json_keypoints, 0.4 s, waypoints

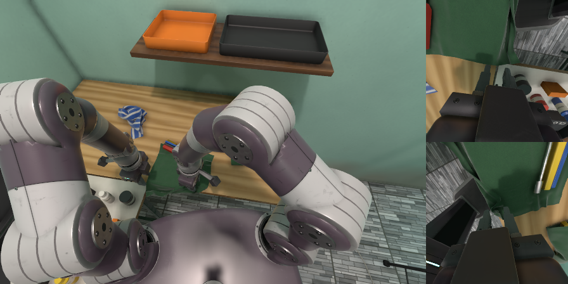R 270 39 810, 0 1 -100, 90 -43 0, 30. L 310 224 810, 0 0 -100, -96 27 1, 30. Base. Head -6 56. Camera 11 -5 1460, 55 -6 -83, -10 -100 0
{"right": {"points": [269.9, 37.8, 930.5, 247.8, 49.7, 810.5, 292.8, 28.2, 810.4]}, "left": {"points": [310.7, 223.5, 930.1, 286.2, 230.6, 810.2, 334.2, 217.4, 810.0]}, "base": [0.0, 0.0, 0.000], "head": [-0.099, 0.980]}

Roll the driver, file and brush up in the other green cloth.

{"right": {"points": [320.4, 31.3, 948.1, 294.1, 44.7, 827.9, 349.0, 18.5, 828.3]}, "left": {"points": [366.0, 202.1, 946.6, 334.5, 212.2, 826.8, 396.5, 193.4, 826.4]}, "head": [-0.097, 0.979]}
